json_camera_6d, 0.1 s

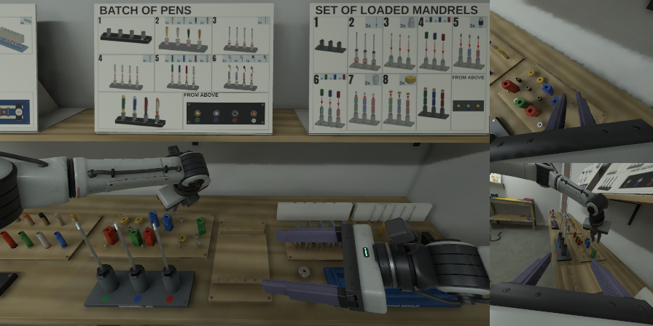R 60 181 411, -89 14 43, 31 -49 81, 100. L -208 129 676, -37 45 81, 71 -42 56, 23. Base. Head 4 31. Camera 1367, 0 -86 -52
{"right": {"position": [0.060, 0.181, 0.411], "rotation": [-0.321, -0.862, -0.392, 0.314, -0.488, 0.815], "gripper": 0.100}, "left": {"position": [-0.208, 0.129, 0.676], "rotation": [-0.595, -0.787, 0.164, 0.714, -0.425, 0.556], "gripper": 0.023}, "base": [0.000, 0.000, 0.000], "head": [0.072, 0.542]}

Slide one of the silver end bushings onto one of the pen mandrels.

{"right": {"position": [0.060, 0.181, 0.411], "rotation": [-0.321, -0.862, -0.392, 0.314, -0.488, 0.815], "gripper": 0.100}, "left": {"position": [-0.208, 0.134, 0.679], "rotation": [-0.595, -0.785, 0.174, 0.714, -0.417, 0.562], "gripper": 0.023}, "base": [0.000, 0.000, 0.000], "head": [0.073, 0.542]}
